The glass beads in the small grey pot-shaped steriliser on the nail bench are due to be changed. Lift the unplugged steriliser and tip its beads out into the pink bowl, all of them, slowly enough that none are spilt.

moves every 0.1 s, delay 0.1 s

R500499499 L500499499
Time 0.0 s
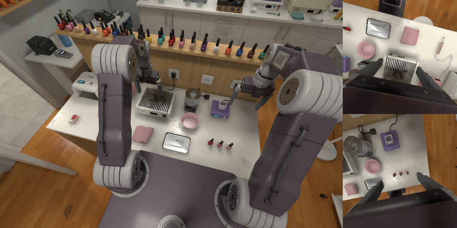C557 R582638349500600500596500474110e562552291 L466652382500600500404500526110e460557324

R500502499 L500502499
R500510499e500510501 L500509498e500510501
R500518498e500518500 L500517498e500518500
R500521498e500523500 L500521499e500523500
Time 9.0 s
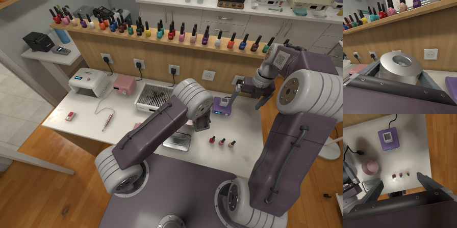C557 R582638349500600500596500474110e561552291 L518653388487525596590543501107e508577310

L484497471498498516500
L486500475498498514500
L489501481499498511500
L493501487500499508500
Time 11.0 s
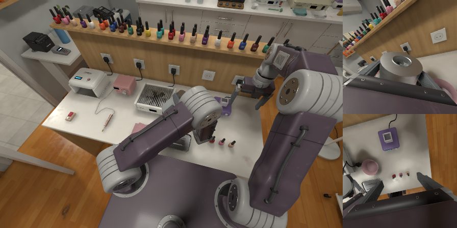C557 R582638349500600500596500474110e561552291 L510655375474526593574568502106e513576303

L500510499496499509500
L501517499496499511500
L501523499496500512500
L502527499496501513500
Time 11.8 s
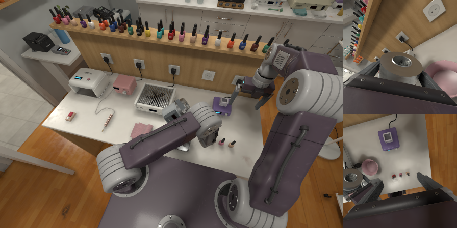C557 R582638349500600500596500474110e561552291 L512674375463525590550587497106e519595305

L500515500496501508500
L498512501495500506500
L497509502495500504500
L497506502495500503500
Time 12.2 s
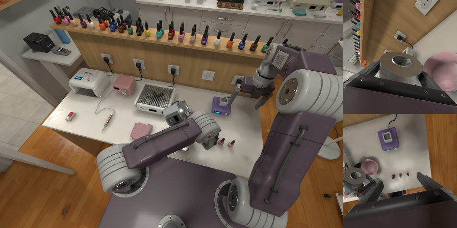C557 R581638350500600500596500474110e560552292 L513679376460520589536593495106e519605305

L497505502495500503500
L498504501496500503500
L498503500496500504500
L498503500496500504500
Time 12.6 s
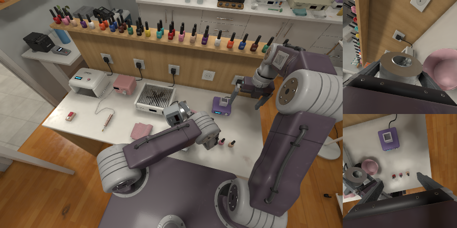C557 R582638349500600500596500474110e561552292 L514680376459520589529595492106e520607305

L497502500496500504500
L497501499496499504500
L498501499496499505500
L498500499497500505500
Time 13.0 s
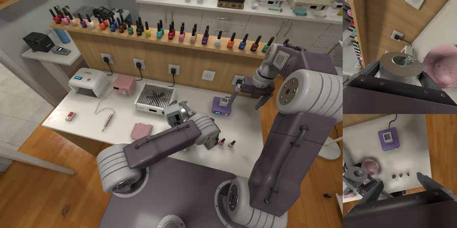C557 R582638349500600500596500474110e561552291 L514681376458520589523597489106e520609304

L499499499497500505500
L499499499497500506500
L500498499498500506500
L500498499498501506500
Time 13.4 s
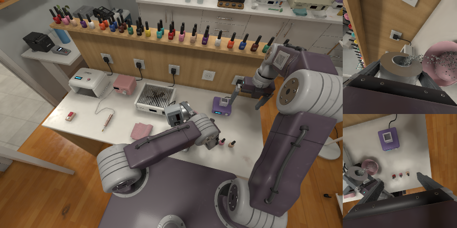C557 R582638349500600500596500474110e561552291 L514682376457519588516598486106e520611304

L500497499498501507500
L500497499499501507500
L500498499499501507500
L500498499498501507500
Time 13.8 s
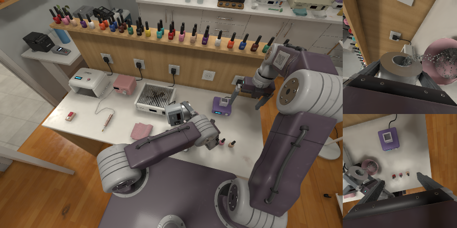C557 R582638349500600500596500474110e561552291 L515683376457518588508598484106e520612304

L500497500498501507500
L500497500499501507500
L500498499499501507500
L500498499498501507500
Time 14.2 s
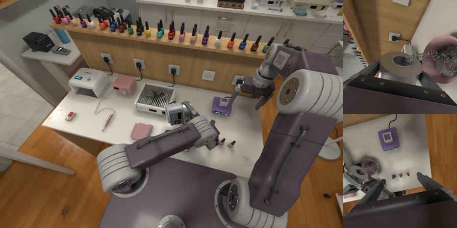C557 R582638349500600500596500474110e561552291 L516683377456516589500598483106e520614304

L500497499498501507500
L500497499499501507500
L500498499499501507500
L501498500499501507500
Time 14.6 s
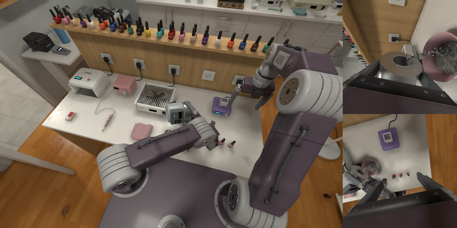C557 R582638349500600500596500474110e561552291 L516683377456514589492598481106e520616303

L501497500499501508500
L500497499499501508500
L500497499498502507500
L500498499498501507500
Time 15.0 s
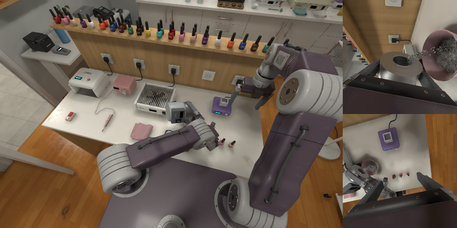C557 R582638349500600500596500474110e561552291 L517683377457512589484597480106e519619303

L501497499499501507500
L501497499499501507500
L501497500499501508500
L500498500499501509500
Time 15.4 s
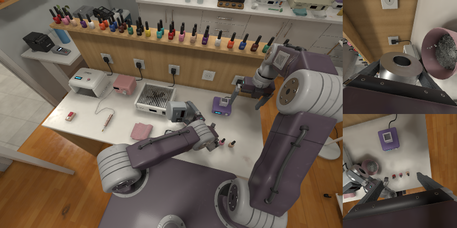C557 R582638349500600500596500474110e561552291 L518683378457510590476594478106e519620303

L501498499498501510500
L502497499498501510500
L502497500499501511500
L502497500499501511500
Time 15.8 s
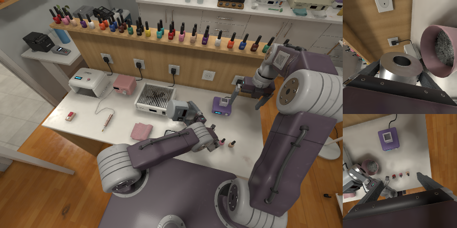C557 R582638349500600500596500474110e561552291 L519684378457507590464590476106e519623302

L502497499498501510500
L501497499498501509500
L500497499499501507500
L500497499500500505500
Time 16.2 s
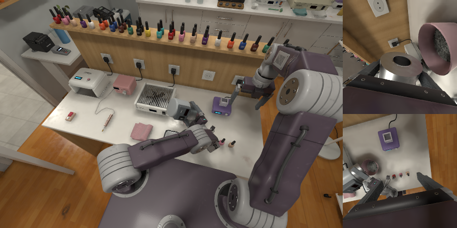C557 R582638349500600500596500474110e561552291 L520684378458503591453585475106e518627302

L499497499500500504500
hold
hold
hold
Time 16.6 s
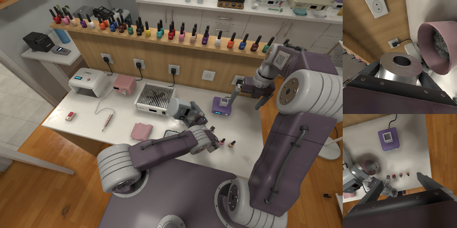C557 R582638349500600500596500474110e561552291 L520684378458502591451583475106e518628301

hold
L499496498
L498495498
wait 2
L499497499
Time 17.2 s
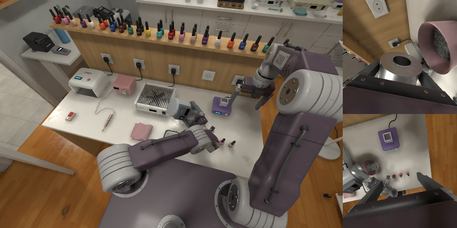C557 R582638349500600500596500474110e561552291 L520684378458503591451583475106e518627301

hold
L499495499500500500500
L499491498500500498500
L500485498500500494500
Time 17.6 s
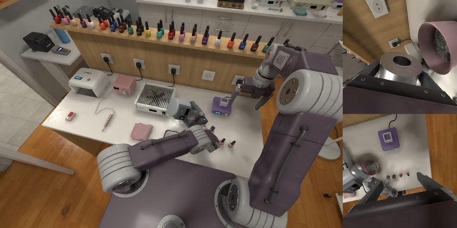C557 R582638349500600500596500474110e561552291 L520683378458503591452584475106e518627301

L501479498501501490500
L501473498500501485500
L500468497500501481500
L501463498500501479500
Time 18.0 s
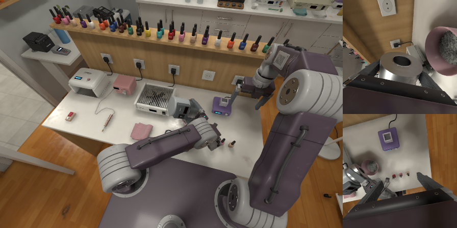C557 R582638349500600500596500474110e561552291 L521677378462511592467591475106e520612302

L502462500500501478500
L503464502500501478500
L505467505500501478500
L508469509501502478500
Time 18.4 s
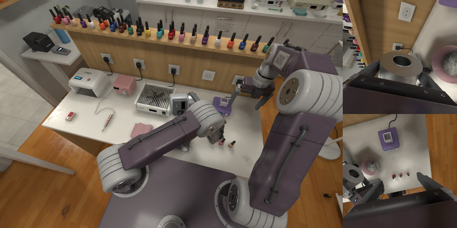C557 R582638349500600500596500474110e561552291 L523663378471526592502596473106e518588303

L511471512501502478500
L513473515500502478500
L516476517500502478500
L517479519500502478500
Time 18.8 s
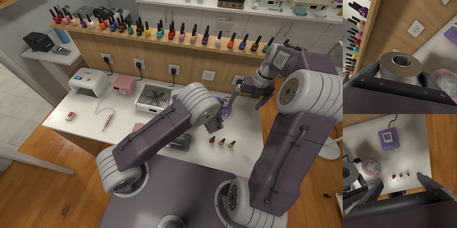C557 R582638349500600500596500474110e561552291 L528652384486536592536589471106e510573304

L517481520500502478500
L517482521500503478500
L518485522501503477500
L517487523500502477500
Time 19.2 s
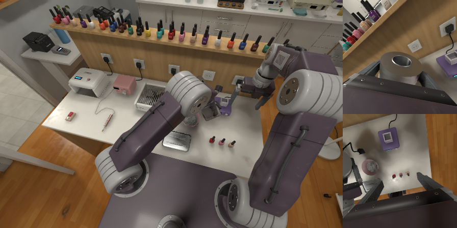C557 R582638349500600500596500474110e561552291 L536646393503540592565569468106e503567308

L516489523500502477500
L514491522500502477500
L511495521500502477500
L509498520500502478500
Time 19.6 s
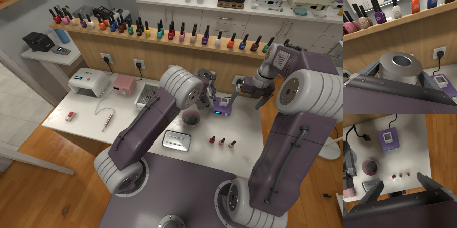C557 R582638349500600500596500474110e561551291 L544643403521536591584541464106e500568313

L508502518500502479500
L508504516500501482500
L508507514501501486500
L507511510501500490500
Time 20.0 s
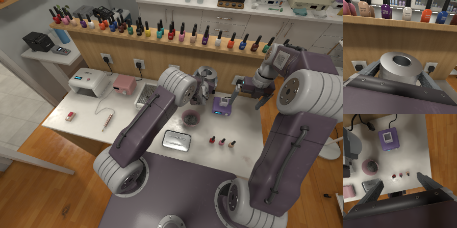C558 R582638349500600500596500474110e561551290 L549645412534529589592511461106e498575320

L505515506500498494500
L500519503500497497500
L496523500501496498500
L490525497501494499500
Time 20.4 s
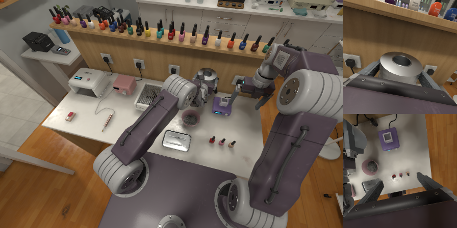C558 R582638349500600500596500474110e561551290 L551653416535526590593502463106e500585324

L486525496501493500500
L483525496500493500500
L481524496500493500500
L481521497500493500500
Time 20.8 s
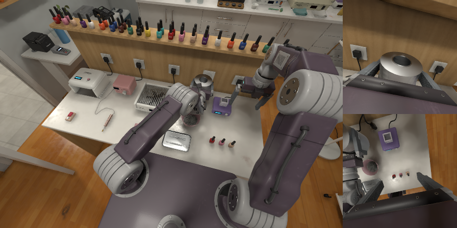C558 R582638349500600500596500474110e561551290 L546665415527525593596502472106e503596325

L483517497501494500500
L487512497501495499500
L491508497500497499500
L494503497500498500500
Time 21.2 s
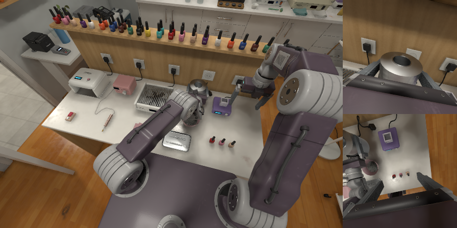C558 R582638349500600500596500474110e561551290 L540674415519524595598502480106e504603325

L496499498
hold
hold
L499496498500500499500
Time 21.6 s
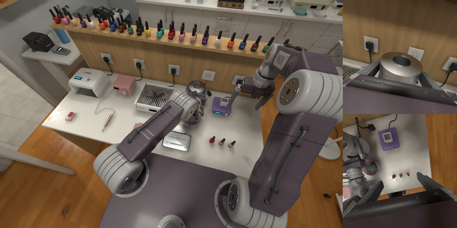C558 R582638349500600500596500474110e561551290 L538676415517524596598502482106e504605325

hold
hold
hold
L497499500501500499500
L493501503501499499500
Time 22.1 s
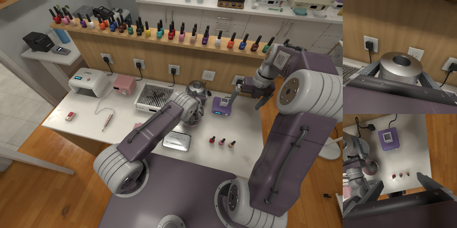C558 R582638349500600500596500474110e561551290 L538676415517525595598501482106e504604325

L488505506501498499500
L484509508501497499500
L483511508
L483512507500498500500
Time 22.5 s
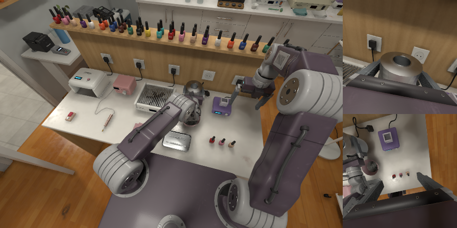C558 R582638349500600500596500474110e561551290 L534680419514523596599500485106e502609327

L486511504500498500500
L489511501
L494509499
L496507498
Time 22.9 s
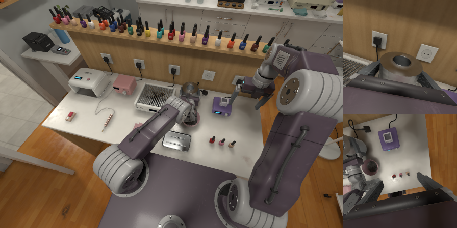C558 R582638349500600500596500474110e561551290 L529686421513523596599500487106e500615328

L498504498
L498502498
hold
hold
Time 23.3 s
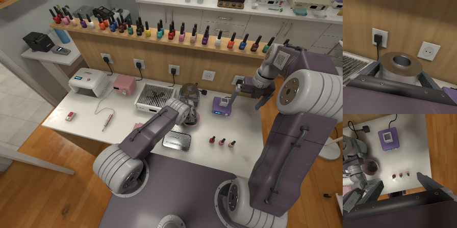C557 R582638349500600500596500474110e561551291 L528689421513523597599500487106e499619328

hold
L499501498500500499510
hold
L498500496
L498499494
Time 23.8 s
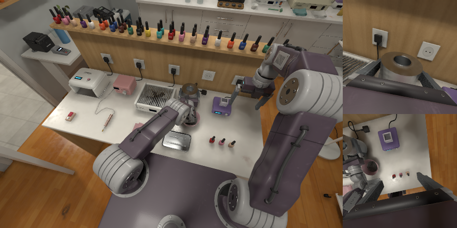C557 R582638349500600500596500474110e561552291 L528689422513522597599499487110e499619329

L498497490
L498495484
L497493477501500500500
L496490472503499500500
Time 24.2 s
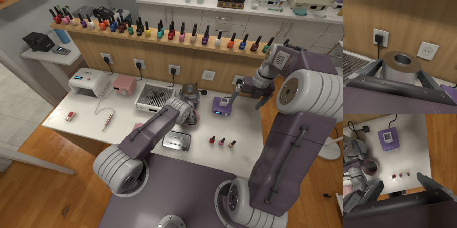C557 R582638349500600500596500474110e561552291 L528688417513523596599499487110e500616328

L495485467504499500500
L495479464504499499500
L495474464
L495471467
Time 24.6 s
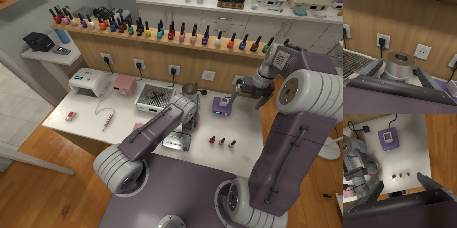C557 R582638349500600500596500474110e561552291 L526682404513519597599499487110e505608325

L496475473
L497482481
L498489489
hold
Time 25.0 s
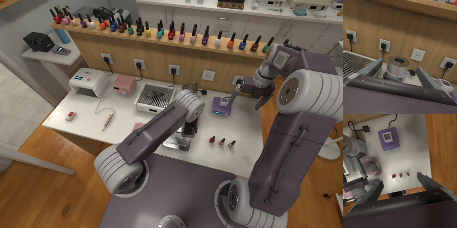C557 R582638349500600500596500474110e561552292 L525672393513518597599499487110e509597320

hold
hold
hold
hold
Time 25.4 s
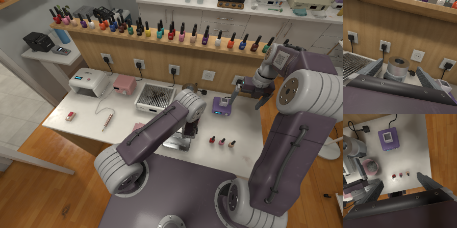C557 R582638349500600500596500474110e561552292 L524671392512518598599499488110e509596319

hold
L499500499
hold
hold
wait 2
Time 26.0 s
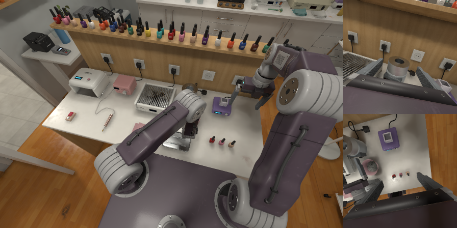C557 R582638349500600500596500474110e561552291 L524672392512518598599499488110e509596319

hold
hold
hold
hold
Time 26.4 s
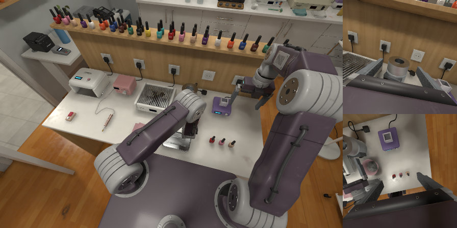C557 R582638349500600500596500474110e561552292 L524672392512518598599499488110e509596319

hold
hold
hold
hold
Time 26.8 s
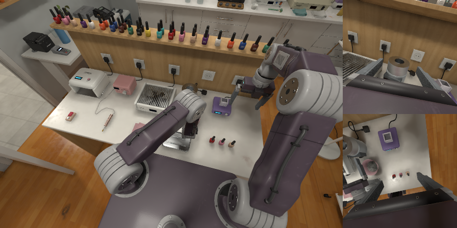C557 R582638349500600500596500474110e561552292 L524672392512518598599499488110e509596319

done
